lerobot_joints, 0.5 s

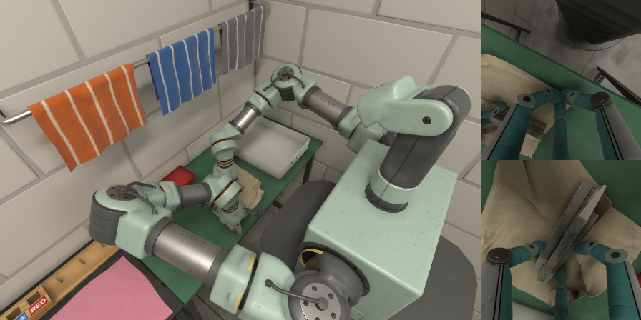R joints 99 17 -122 98 -104 70 -129, 485 -69 837, 0 0 -100, 99 11 0, 49, tips 0 -35 146, 27 16 145, -26 16 145. L joints 101 18 -124 124 -119 56 -121, 362 22 841, 0 -21 -98, -82 56 -12, 0, tips 0 9 143, 4 -2 141, -6 -5 143. Torso joints 347. Base. Camera 49 362 1625, 45 -53 -72, -78 -62 -3
{"right_j1.pos": 99.3, "right_j2.pos": 16.8, "right_j3.pos": -122.2, "right_j4.pos": 97.6, "right_j5.pos": -103.5, "right_j6.pos": 70.0, "right_j7.pos": -128.9, "right_grip.pos": 34, "right_thumb_x.pos": 0.0, "right_thumb_y.pos": -35.4, "right_thumb_z.pos": 145.5, "right_index_x.pos": 26.8, "right_index_y.pos": 16.3, "right_index_z.pos": 144.7, "right_middle_x.pos": -25.8, "right_middle_y.pos": 15.8, "right_middle_z.pos": 144.8, "left_j1.pos": 100.7, "left_j2.pos": 18.0, "left_j3.pos": -123.8, "left_j4.pos": 124.3, "left_j5.pos": -118.8, "left_j6.pos": 56.1, "left_j7.pos": -121.1, "left_grip.pos": 0, "left_thumb_x.pos": 0.0, "left_thumb_y.pos": 8.6, "left_thumb_z.pos": 143.3, "left_index_x.pos": 3.9, "left_index_y.pos": -1.8, "left_index_z.pos": 141.1, "left_middle_x.pos": -5.8, "left_middle_y.pos": -4.8, "left_middle_z.pos": 142.8, "t1.pos": 346.8, "forward.pos": 0.0, "left.pos": 0.0, "turn_left.pos": 0.0}

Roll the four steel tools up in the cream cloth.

{"right_j1.pos": 99.3, "right_j2.pos": 16.8, "right_j3.pos": -122.2, "right_j4.pos": 97.6, "right_j5.pos": -103.5, "right_j6.pos": 70.1, "right_j7.pos": -128.9, "right_grip.pos": 25, "right_thumb_x.pos": 0.0, "right_thumb_y.pos": -28.9, "right_thumb_z.pos": 145.0, "right_index_x.pos": 17.8, "right_index_y.pos": 10.8, "right_index_z.pos": 143.7, "right_middle_x.pos": -17.7, "right_middle_y.pos": 10.5, "right_middle_z.pos": 143.7, "left_j1.pos": 100.7, "left_j2.pos": 18.0, "left_j3.pos": -123.8, "left_j4.pos": 124.3, "left_j5.pos": -118.8, "left_j6.pos": 56.1, "left_j7.pos": -121.1, "left_grip.pos": 20, "left_thumb_x.pos": 0.0, "left_thumb_y.pos": -15.6, "left_thumb_z.pos": 126.1, "left_index_x.pos": -21.8, "left_index_y.pos": 12.4, "left_index_z.pos": 116.6, "left_middle_x.pos": 23.3, "left_middle_y.pos": 13.8, "left_middle_z.pos": 114.5, "t1.pos": 346.8, "forward.pos": 0.0, "left.pos": 0.0, "turn_left.pos": 0.0}
